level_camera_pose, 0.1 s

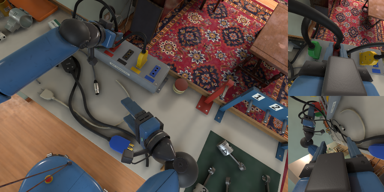R 14 476 164, -56 39 73, 13 91 -38, 68. L -43 479 473, 42 61 67, 85 0 -53, 22. Camera 1485, 12 90 41, 99 -13 0
R503619291444539573513591462068 L489620368542561567585500447022

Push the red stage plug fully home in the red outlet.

L489618368542561567585500447008
